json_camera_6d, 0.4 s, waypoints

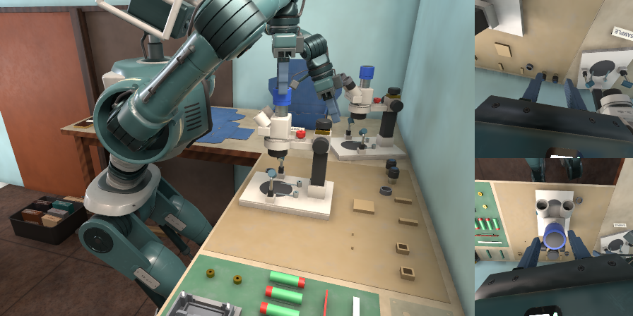R 107 -172 788, 3 91 41, 6 -41 91, 54. L 292 -125 970, 39 88 26, 31 -40 86, 44. Base. Camera 472, -1 -91 -41
{"right": {"position": [0.107, -0.172, 0.788], "rotation": [-0.998, 0.005, 0.063, 0.056, -0.410, 0.910], "gripper": 0.054}, "left": {"position": [0.292, -0.125, 0.970], "rotation": [-0.865, 0.257, 0.431, 0.313, -0.395, 0.864], "gripper": 0.044}, "base": [0.000, 0.000, 0.000]}

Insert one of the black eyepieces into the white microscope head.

{"right": {"position": [0.100, -0.186, 0.750], "rotation": [-0.998, 0.019, 0.059, 0.046, -0.410, 0.911], "gripper": 0.054}, "left": {"position": [0.387, -0.087, 0.971], "rotation": [-0.864, 0.259, 0.431, 0.312, -0.395, 0.864], "gripper": 0.044}, "base": [0.000, 0.000, 0.000]}
